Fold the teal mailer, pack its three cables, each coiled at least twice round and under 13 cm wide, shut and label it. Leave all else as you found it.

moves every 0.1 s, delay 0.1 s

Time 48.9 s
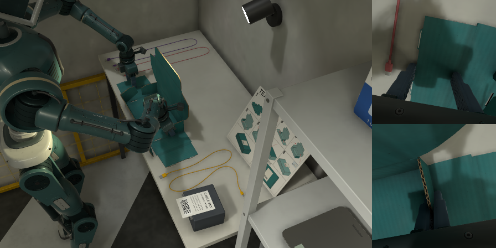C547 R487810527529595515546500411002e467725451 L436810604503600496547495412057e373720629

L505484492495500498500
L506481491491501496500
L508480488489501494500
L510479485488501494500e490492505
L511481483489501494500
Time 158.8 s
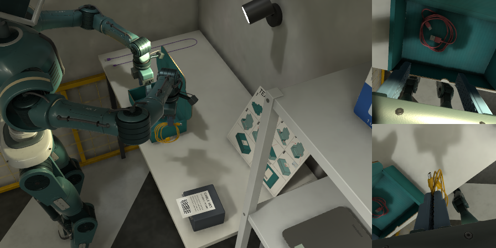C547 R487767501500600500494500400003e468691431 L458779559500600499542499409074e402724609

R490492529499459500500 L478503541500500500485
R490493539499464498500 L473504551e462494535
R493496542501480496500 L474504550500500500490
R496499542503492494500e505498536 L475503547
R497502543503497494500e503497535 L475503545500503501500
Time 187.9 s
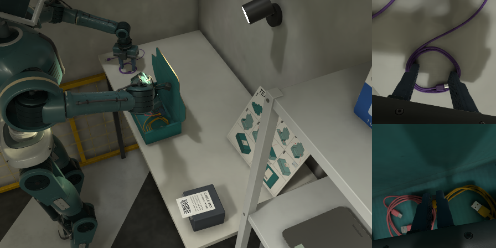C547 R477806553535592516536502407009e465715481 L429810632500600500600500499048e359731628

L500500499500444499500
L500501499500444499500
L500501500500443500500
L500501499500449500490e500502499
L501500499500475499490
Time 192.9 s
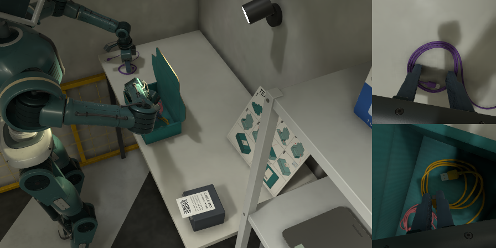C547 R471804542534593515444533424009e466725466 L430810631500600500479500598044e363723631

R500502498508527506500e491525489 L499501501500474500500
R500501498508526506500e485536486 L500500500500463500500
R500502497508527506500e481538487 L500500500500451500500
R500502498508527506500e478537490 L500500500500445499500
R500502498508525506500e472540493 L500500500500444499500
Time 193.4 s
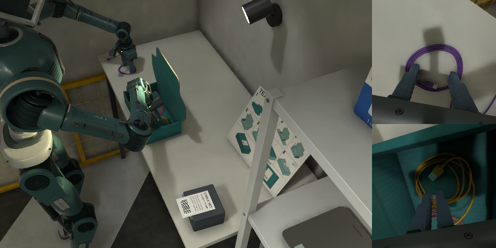C547 R471805541529595512411532467009e458742460 L430810632499600500421499562048e362725630

R500507498505519507500e474534499 L500500500500444499500
R501511499501513507507e481522504 L499500500500444500500
R501508501500506504500e490510505 L499500500500444500500
R500502500500502501510 L500500500500444499500
R499500500500500500504 L500500499500443499500
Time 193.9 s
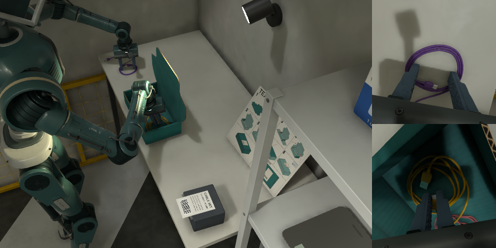C547 R471808540522597510403523493014e450752460 L430810632500600500407500463048e361727630

R499500500500499500503 L500501500500443500500
L500500500500444500500e501500500
R500497500500499500510 L500500500500444499500
R496485498500495498500e498503496 L500500500500444499500
R492472496499490495504e494506494 L499500500500443499500
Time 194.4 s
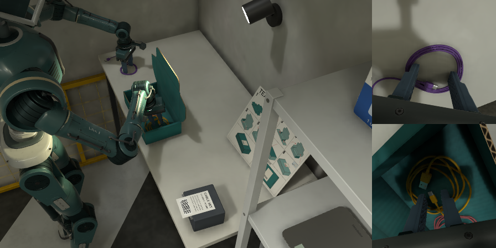C547 R471807540523597510403524492023e450753459 L430810632500600500487500401048e360728629

R491468496498487494500e493507495 L499500500500443499500
R493471497498484495510e498502496 L500501500500444499500
R494478499496476498500 L500501500499444500500
R495484500493468501512 L501500500500444500500
R495488501492464502500 L500500500500444500500
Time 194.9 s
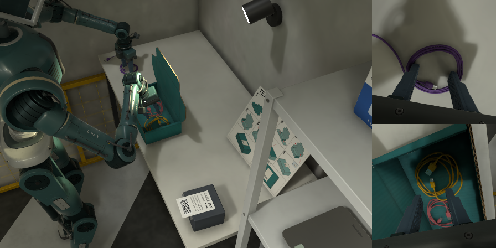C547 R467792539525596515414529458042e451752457 L430810632500600499580500440048e359731628

R494490502492462502512 L500500500500444499500
R494490502492462502500e515482502 L500501500500443499500
R495490501492463502512e515481504 L500501500500444500500
R495490500492463503500 L500501499500444500500e500502499
R495490500492463503512 L500500499500444499500
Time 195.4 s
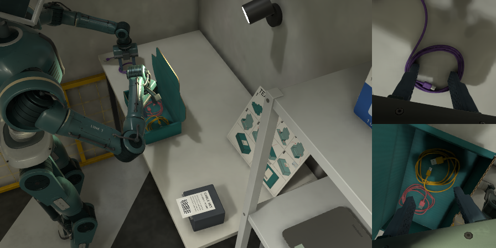C547 R464787539511599513462516409069e458742458 L429810632500600500592500540048e358733627

R495489501493463502500 L501501498500444499500
R495490500493463502512 L500501500500448500490
R496490500492463502500 L500500500500474500490
R497491500492465502500 L501497501501503499492
R497494500496478501500 L500489500500518500500
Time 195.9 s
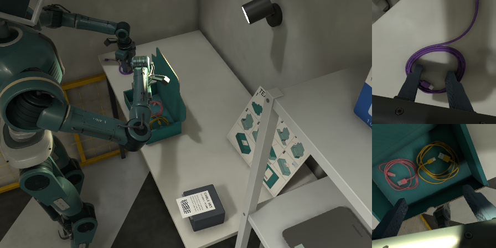C547 R461781539501600502530502405090e462734464 L430810632500600500541500591038e358735627

L500481500500525500500
L500480500500537500500
L500485500500549500505e499487506
R501500500 L499492500500554501500
R501500500499500500500 L499497500500555501507
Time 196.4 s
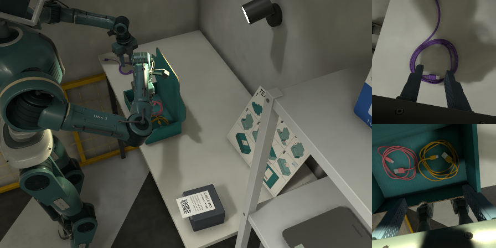C547 R461780539500600500542501409090e463734464 L429802632501600500589499546039e357729629

R500500500 L499500499500555500500
L499500500500555500503
L499500500500556501500
L500500499500556501503
L500500499500555500500e502494503
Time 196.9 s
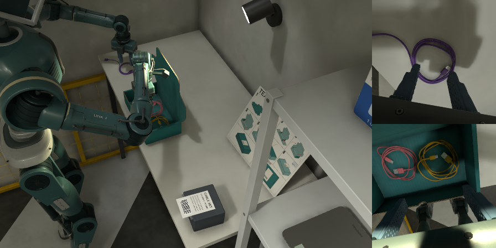C547 R461780539500600500542500409090e463733465 L429802631500600500585500447048e357728630

L499500499500555500503
L499500500500556500500
L499500500500556501503
L499500500500555501500
L499500499500555501503
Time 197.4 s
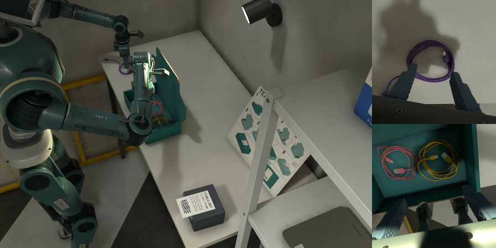C547 R461780539500600500542500409090e463734465 L429802631500600500497500400054e357725631

L499500500500555500500e501494502
L499500500500556500500
L500500500500556500500
L499500499500556501505
L500500499501555500500
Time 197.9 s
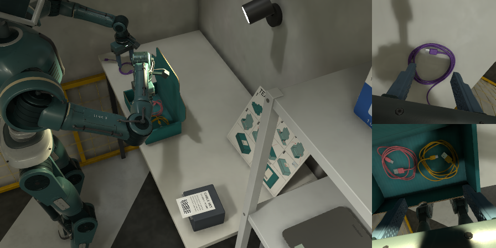C547 R461780539500600500542500409090e463734465 L428802631500600499412499452061e358723632

L500500499500555500503
L499500500500555501500
L499500500500555501503e501493502
L499500500500556500500
L500499500500552500500
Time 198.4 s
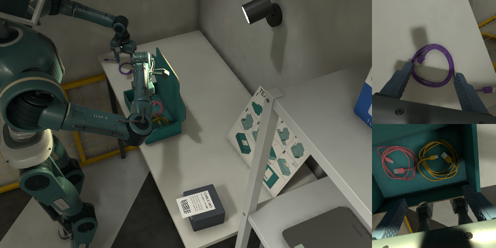C547 R461780539500600500542500409090e463734465 L428802630500600500414500551068e358721632

L499500499500532500500
L500500500500511500500
hold
L500500500500500500500
R502500496500500500487 L500500500500501500487
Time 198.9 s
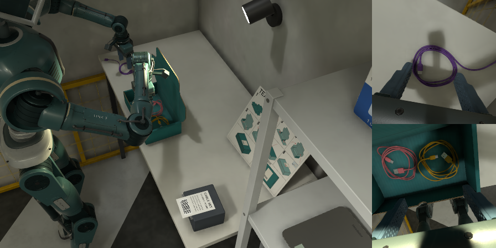C547 R461780539500600500542500409090e463734465 L427802630500600500441500580068e358721633

R512501479 L500502501500509500500
R522503461500500500480e504496460 L500504503500518500477
R527504453e503494452 L500505503500522500500
R527504451500500500484e500493453 L500505504500523500482
R526504452 L499506504500523500500
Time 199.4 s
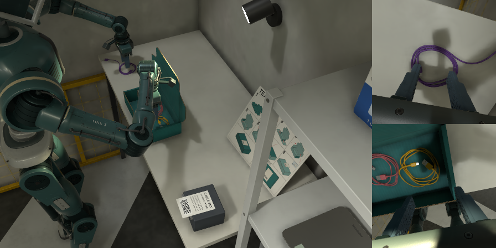C547 R470781523500600500542500409060e464732446 L427804631500600500464500593038e358721632

R524503452500500500482 L500506504500521500500
R515504450 L500510502500513500500
R507503447500500500481 L500514501
R500503446 L499513500
R498503449 L500508500501498500511
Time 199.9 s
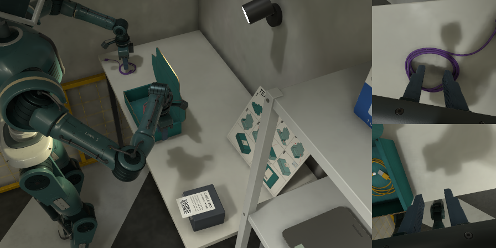C547 R479783495500600500542500409025e458727420 L427809633500600500488500599029e359723631

R498502469 L500503500501490500500
R499501489 L500501500500482500512
L501501500500478500500
L501501500500474500500
L501500499500463499500
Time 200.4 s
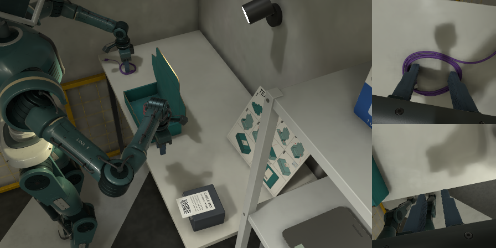C547 R478784484500600500542500409024e454725413 L427810633500600501461499592048e360724631

L501500500500452499500
L501500500500447499500e501501500
L501500499500445500500
L501500499500445500500
L501501499500445499500
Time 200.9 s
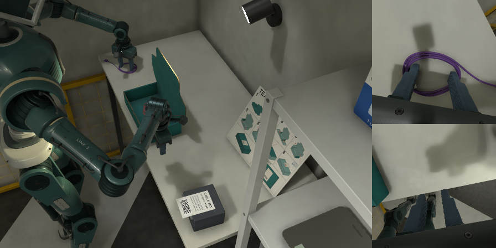C547 R478784484500600500542500409024e454725413 L428810632499600500403499525048e360726630

L501500500500445499500
L501500500500446499500
L501501499500446500500e501501499
L501500499499445500500
L502500499500445499500
